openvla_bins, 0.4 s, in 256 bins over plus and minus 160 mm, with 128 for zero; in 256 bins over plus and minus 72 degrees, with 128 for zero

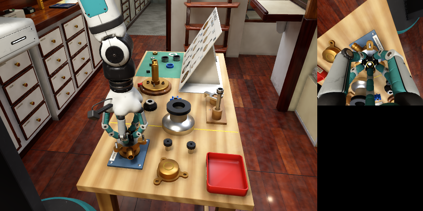R -91 77 687, 2 83 56, 4 -56 83, 30, tips 0 -29 146, 27 -9 147, 13 19 145, -10 14 146, -23 -6 145. Base. Camera 529, -2 -83 -56

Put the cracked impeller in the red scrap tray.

128 117 120 128 129 129 24 128 128 128 128 128 128 129 128 128 127 128 128 128 128 128 128 128 128
